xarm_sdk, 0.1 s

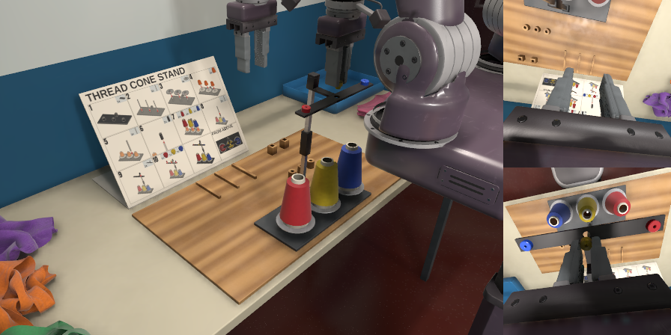R 291 48 354, 0 0 -100, -2 100 0, 16. L 440 138 370, 0 0 -100, 0 100 0, 40. Base. Camera -178 746 656, 61 -59 -53, -70 -71 0
right.set_servo_cartesian([290.5, 47.5, 354.0, -179.8, -0.3, -179.1])
right.set_gripper_position(146)
left.set_servo_cartesian([439.7, 137.6, 369.9, -179.8, -0.3, -180.0])
left.set_gripper_position(360)
base.move(0.0, 0.0, 0.0)

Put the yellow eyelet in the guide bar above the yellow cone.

right.set_servo_cartesian([290.4, 47.7, 337.9, -179.8, -0.3, -179.1])
right.set_gripper_position(92)
left.set_servo_cartesian([440.0, 137.7, 369.8, -179.9, -0.3, -180.0])
base.move(-0.2, -0.1, 0.0)
